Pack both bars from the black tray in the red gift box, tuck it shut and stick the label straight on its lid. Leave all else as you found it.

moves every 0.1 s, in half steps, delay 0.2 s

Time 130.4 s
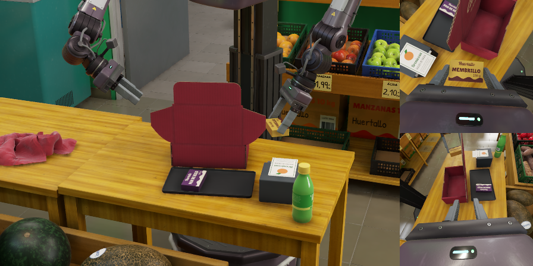C525 R456674685576565490486501401034e435598769 L550697686450586489479500598080e618571710

L425496522500446500500
L428500517500444500500
L428504512500444500500
L435506506499450498500
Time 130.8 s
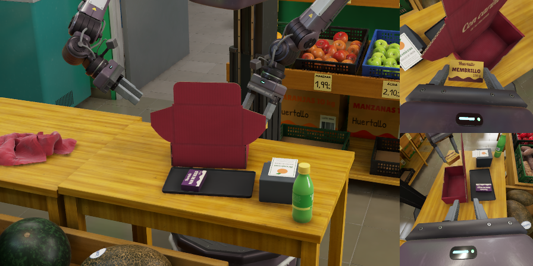C525 R456674685576565490486501401034e435598769 L533696692459586470440499580080e616582704

L446506502497458499500
L454506500498462501500
L456504499500462500500
L458504492500464500500e427612502
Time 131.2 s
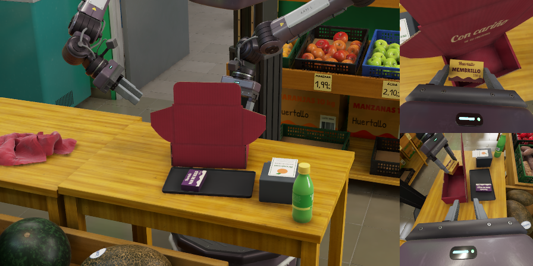C525 R456674684576565490486501401034e435598769 L520698693472586458417500555080e606602696

L458504488497466499500e428634531
L467504483499468498500e435632554
L475502474500472500500e446612568
L489504478500482500500e466572557
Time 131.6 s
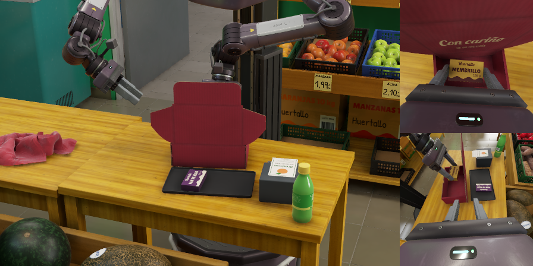C525 R456674684576565490486501401034e435598769 L509699692484586451405500531080e591626697

L499502492499492498500e483532526
Le493506504
L501498504
hold
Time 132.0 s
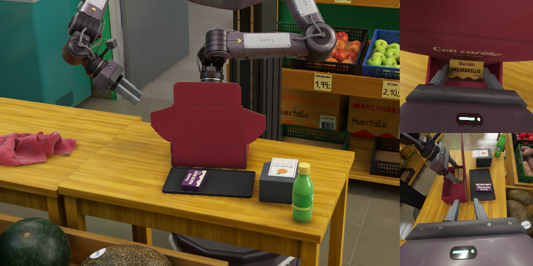C525 R456674684576565490486501401034e435598769 L504700687493586449401500514080e583642707

L497508505
L499526503
L500548500
L500568500
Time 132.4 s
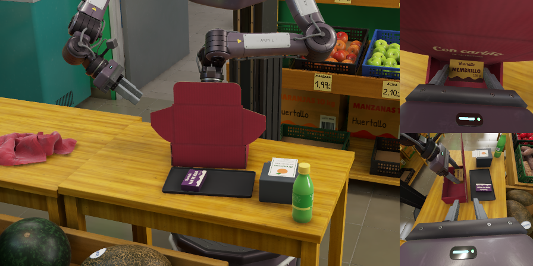C525 R456674684576565490486501401034e435598769 L504700687493586449401500514080e584641706

L502570499
L501558497
L500542500
L501528504
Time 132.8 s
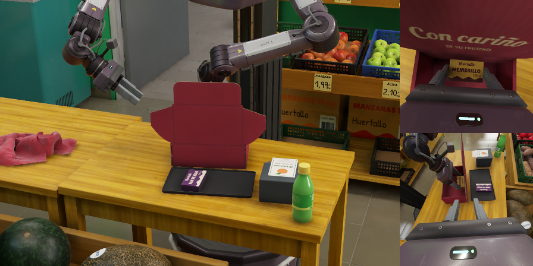C525 R456674684576565490486501401034e435598769 L504713686494586449401501513080e583631696

L501516504
hold
hold
hold
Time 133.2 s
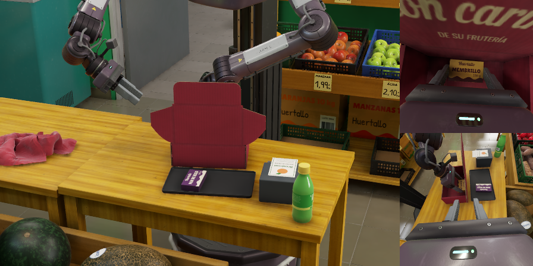C525 R456674684576565490486501401034e435598769 L504722686493586449401500514080e581629694

hold
hold
L501500504
hold
hold
L501502504500500500523
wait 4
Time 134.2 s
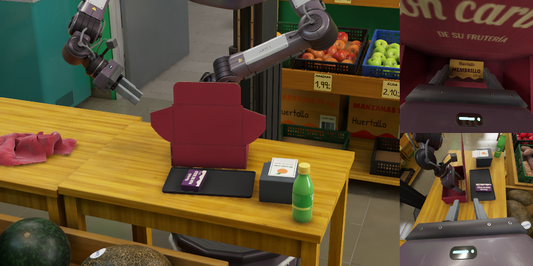C525 R456674685576565490486501401034e435598769 L504722686493586449401500514080e581629694

hold
L499492503
L499472504
L502448506
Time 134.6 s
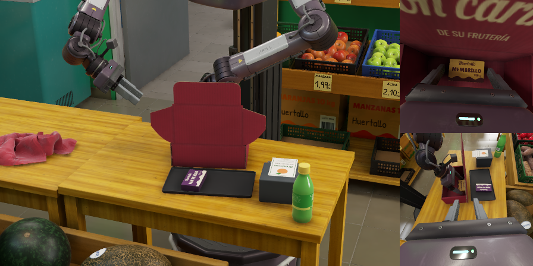C525 R456674684576565490486501401034e435598769 L504723686493586449401500514103e581629694

L505422509500502500500
L514412510501508497500
L539426511501522496500
L563450514502536493500
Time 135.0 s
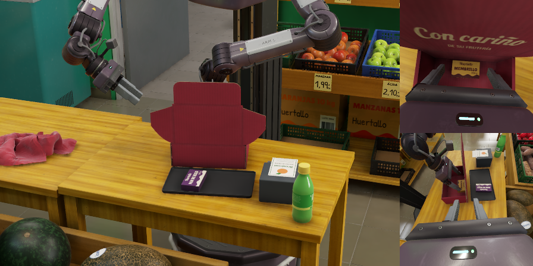C525 R456674684576564490486501401034e435598769 L505709687492586450401500516103e585630697

L574470516504546492500
L577480518505548494500
L581484512505550494500
L584486507506554492500
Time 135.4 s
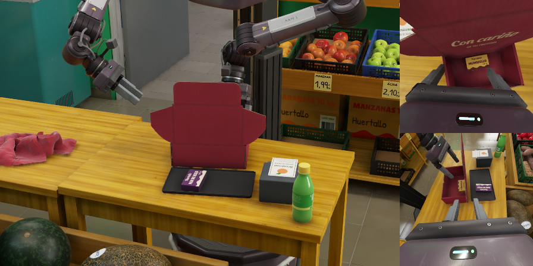C525 R456674684576565490486501401034e435598769 L519700690482588455410504543103e600613695

L581490497504558492500
L581494491505558494500
L581498485505556494500
L579502479506556492500
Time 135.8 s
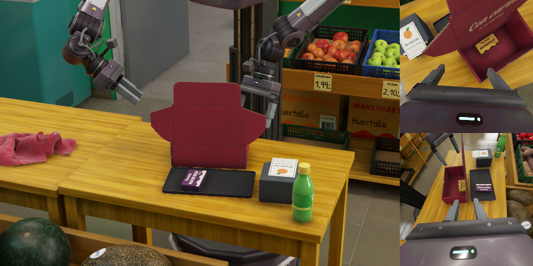C525 R456674685576565490486501401034e435598769 L535697691473590467431506572103e614585702

L573504466506556492500
L563504448506556492500
L540502427505550494500
L515502407505542494500
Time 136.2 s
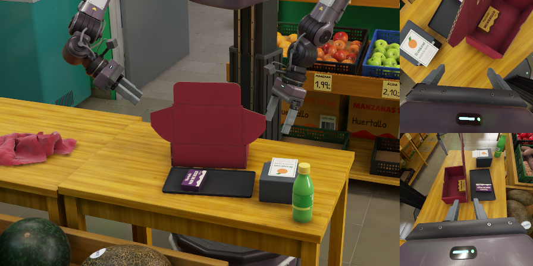C525 R456674685576565490486501401034e435598769 L554698683467593486473505596103e615569707

L493502399503534495500
L476502398503528495500
L449502418501524496500
L424504445501520497500
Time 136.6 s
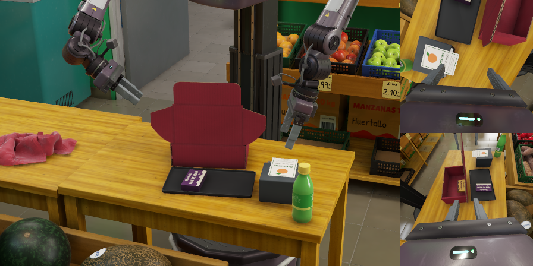C525 R456674684576565490486501401034e435598769 L556699662468595499504503600103e614576704

L405504473501516497500
L394504496501512496500
L389504508499510496500
L388506510499510498500
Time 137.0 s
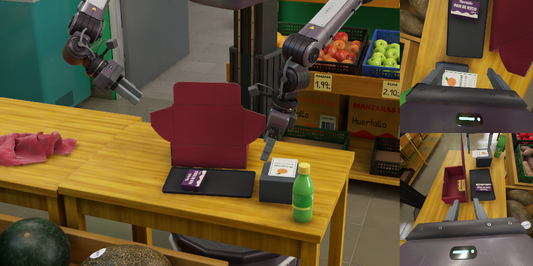C525 R456674684576565490486501401034e434598769 L538700651470595505518501598103e608598697

L390512510500508500500
L392520511500506500500
L399530513499504498500
L408536514
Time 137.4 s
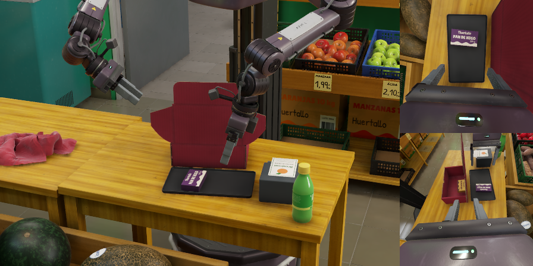C525 R456674684576565490486501401034e434597769 L513703652471595508525500597103e592614691

L437538512
L469538508
L489526506
L499508504
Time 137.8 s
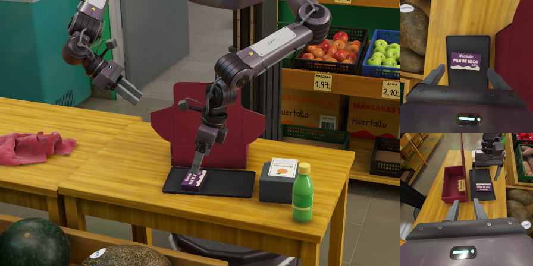C525 R455674684576565490486501401034e434597769 L496711654472596508527500596103e576623689

hold
hold
hold
hold
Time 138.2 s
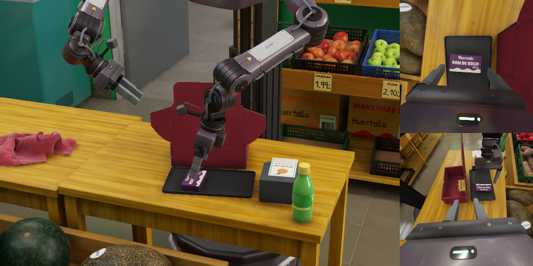C525 R456674684576565490486501401034e434597769 L495714654472596508526500596103e574625689

hold
L501496502
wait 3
L493516504
L487536506
L486542509500498500500
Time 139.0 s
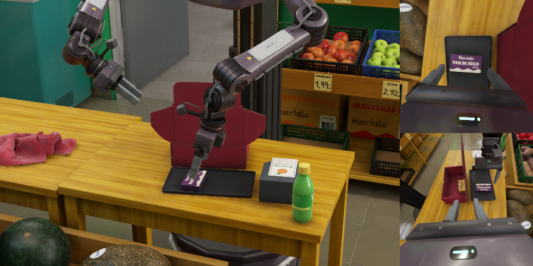C525 R456674684576565490486501401034e434597769 L495714654472596507526500596103e574624689

L487534506
L491520505
hold
hold
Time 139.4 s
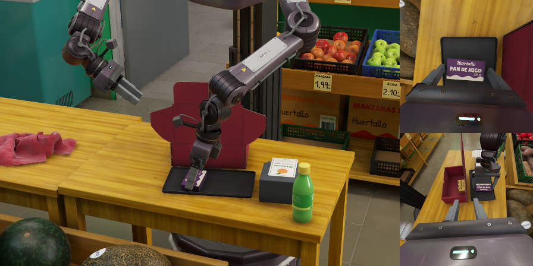C525 R456674684576565490486501401034e434597769 L493722655472596508526500597103e569628690

hold
L501496504500500500483
hold
hold
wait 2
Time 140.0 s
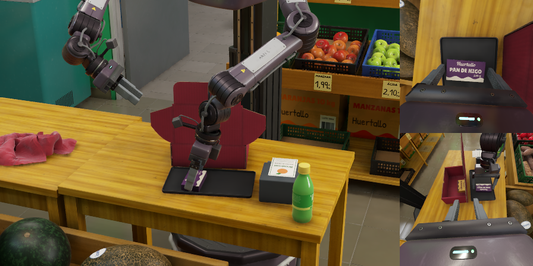C525 R456674684576565490486501401034e434597769 L492723655472596508526500597103e568628690

hold
L501494502
L501474502500500500495
L505450503
L525442500
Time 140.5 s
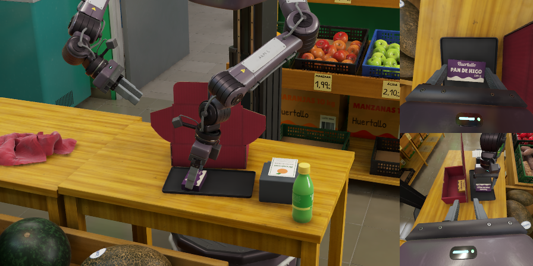C525 R456674684576565490486501401034e434597769 L492723655472596508526500597089e568628690

L549444497
L580452494
L600458491
L608462491
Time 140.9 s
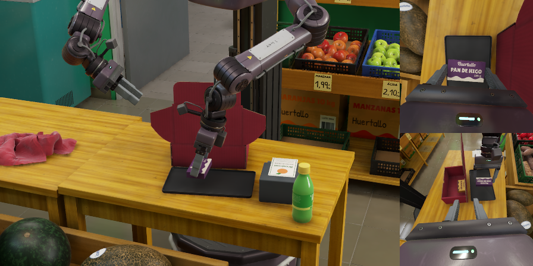C525 R456674684576564490486501401034e434597769 L498712654472596507525500597088e577623689

L610464490
L609468493500496500500
L611472498500490500500
L613480506500486500500
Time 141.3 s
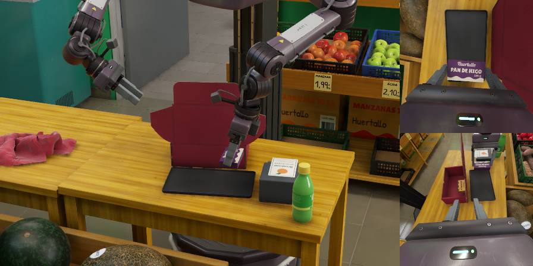C525 R456674684576565490486501401034e434597769 L521703652472596508525500597088e595612692

L611488513500482500500
L599492536500480500500
L583492562500478500500
L554492590500478500500
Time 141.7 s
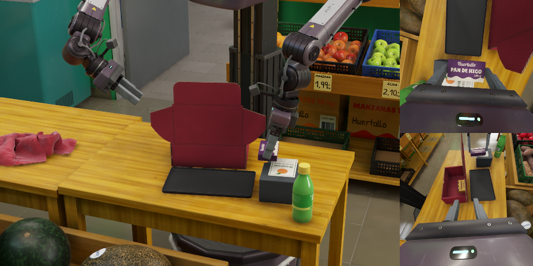C525 R456674684576564490486501401034e434598769 L546699652471596505515500599088e609594698

L525492605498478501500e513430529
L497494610498472501500e510456524
L472494603500462500500
L447496584502452499500
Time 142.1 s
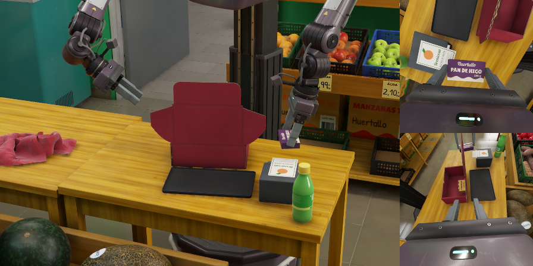C525 R456674685576564490486501401034e434598769 L559698670471596499498500600088e614573704

L427496561501446502500
L416496546500444500500
L413496536500442500500
L415498529500442500500
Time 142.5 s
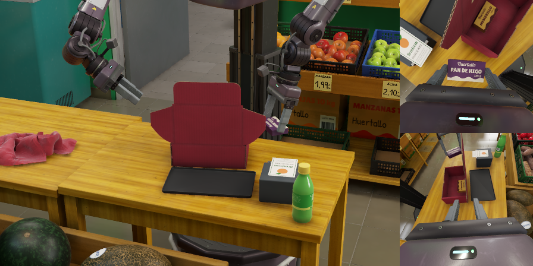C525 R456674685576565490486501401034e435598769 L548698688473596489464500593088e615572705

L418500526500442500500
L421504521500442500500
L424506518500442500500
L426508517500440500500
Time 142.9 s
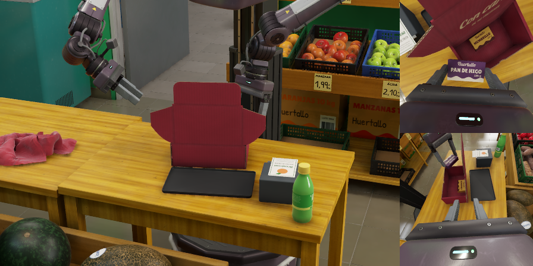C525 R456674684576565490486501401034e435598769 L529698695480596479427500569088e610594698

L428508517500442500500e370602474
L440506517499454498500e369538458
L456504512499464498500e381482450
L478502505499478498500e426470465
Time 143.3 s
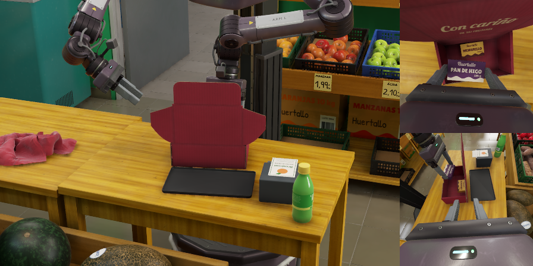C525 R456674684576565490486501401034e435598769 L512700698490596473405499531088e588622693

Le473484488
L503498503500498500500
hold
R502498506
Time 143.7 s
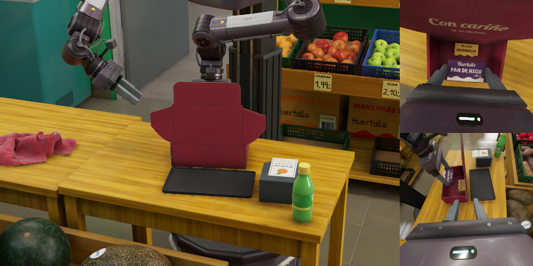C525 R455674684576564490486501401034e434597769 L506701699496596471401500514088e572618685

R509508503 L499512503e497498499
R523520501 L501530502e495494497
R538530501 L501554502e498504501
R546534498 L501572502
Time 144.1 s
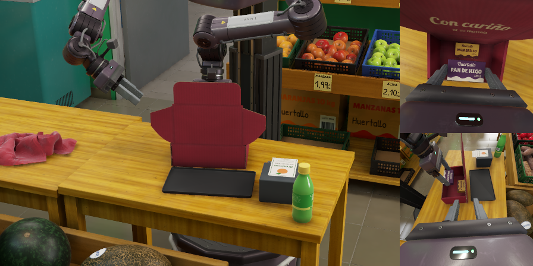C525 R456674684576565490486501401034e435598768 L506701699496596471401500514088e571618685

R550536499 L501570504
R548536499 L501556504e504524513
R540532500 L501538502
R530524501 L501524502
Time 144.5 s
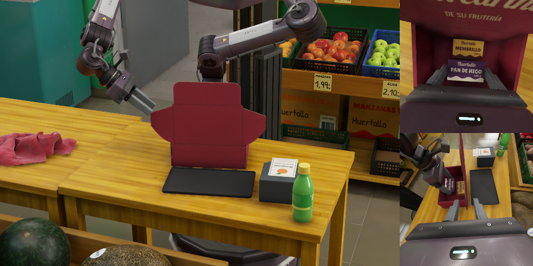C525 R466683683576565490486501401034e439603767 L506716699497596471401501514088e571621687

R518512503 L499512503
hold
R499498504
hold
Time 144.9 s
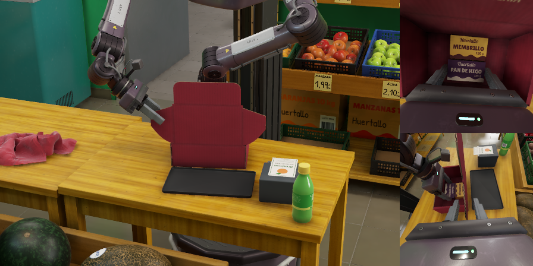C525 R472688682576564490487501401034e444608765 L506723699496596471401500514088e572624688

R502498506500498500500
hold
hold
hold
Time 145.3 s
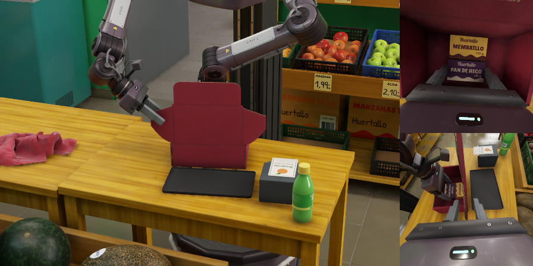C525 R473689682576565491487501401034e445608765 L506723699496596471401500514088e572623688

R500496506
R500496506497500499466 L501500504500500500515
hold
R500496506500500500500
R502496506
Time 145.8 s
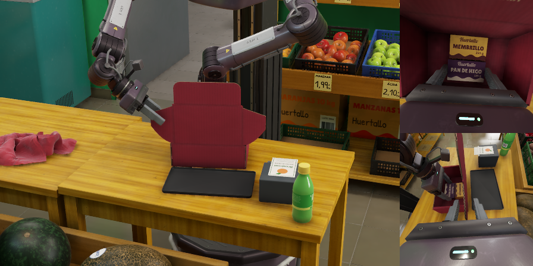C525 R473689682576564491487501401034e445608765 L506723699496596471401500514088e572623688

hold
hold
L499490503
L499468503
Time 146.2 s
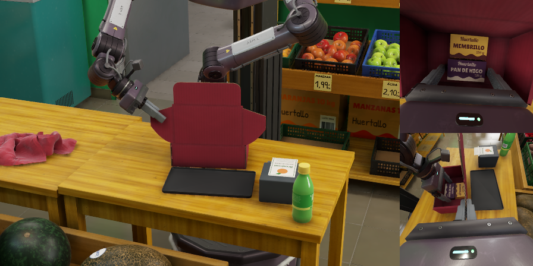C525 R473689682576564491487501401002e445608765 L506723699496596471401500514103e572624688

L498440501
L496414501498506501500
L490408501496518501500
L480424502492536502500
